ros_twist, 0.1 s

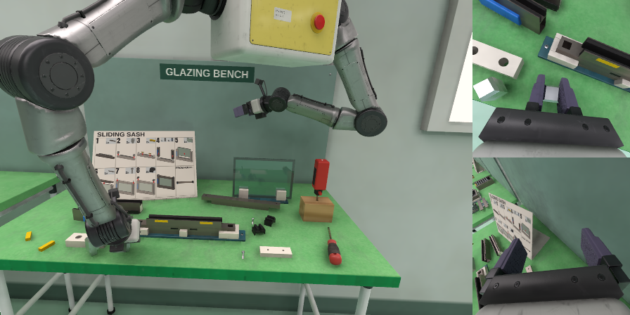R 329 -116 366, 85 40 -34, 42 -91 0, 94. L 91 398 45, 73 -24 -64, -31 -95 0, 24. Base. Camera -591 440 455, 84 -48 -26, -49 -87 4

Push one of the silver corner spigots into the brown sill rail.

right_twist: {linear: {x: 0.000, y: 0.000, z: 0.000}, angular: {x: 0.00, y: 0.00, z: 0.00}}
right_gripper: {position: 0.094}
left_twist: {linear: {x: 0.001, y: 0.000, z: 0.039}, angular: {x: 0.00, y: 0.00, z: 0.00}}
left_gripper: {position: 0.000}
cmd_vel: {linear: {x: 0.000, y: 0.000}, angular: {z: 0.00}}
